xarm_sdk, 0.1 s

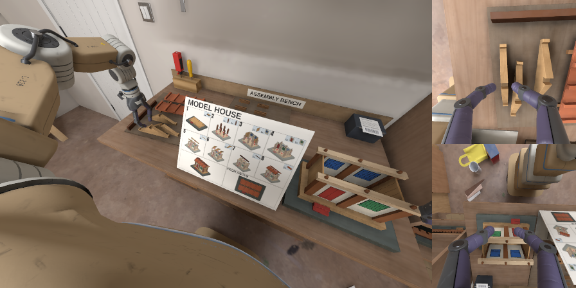R 293 -294 288, -1 0 -100, 1 100 0, 34, tips 0 -25 146, 0 25 147. L 424 555 87, 0 0 -100, 99 13 0, 27, tips 0 22 146, 0 -22 147. Base. Head 25 50. Camera 89 34 550, 58 27 -77, 42 -91 0
right.set_servo_cartesian([293.0, -294.0, 287.8, 179.9, -0.5, 179.6])
right.set_gripper_position(231)
right.move_thumb(0.0, -25.3, 146.2)
right.move_index(0.0, 25.5, 146.7)
left.set_servo_cartesian([423.9, 555.4, 87.1, 179.8, 0.2, 97.3])
left.set_gripper_position(181)
left.move_thumb(0.0, 21.9, 146.2)
left.move_index(0.0, -21.6, 146.7)
base.move(0.0, 0.0, 0.0)
head.move(24.9, 50.0)

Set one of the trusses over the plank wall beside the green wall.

right.set_servo_cartesian([292.8, -293.9, 287.9, 179.9, -0.5, 179.6])
right.move_thumb(0.0, -25.6, 146.2)
right.move_index(0.0, 25.4, 146.7)
left.set_servo_cartesian([423.6, 555.6, 81.1, 179.9, 0.0, 97.1])
left.set_gripper_position(180)
left.move_thumb(0.0, 22.6, 146.3)
left.move_index(0.0, -21.0, 146.3)
head.move(24.8, 50.0)
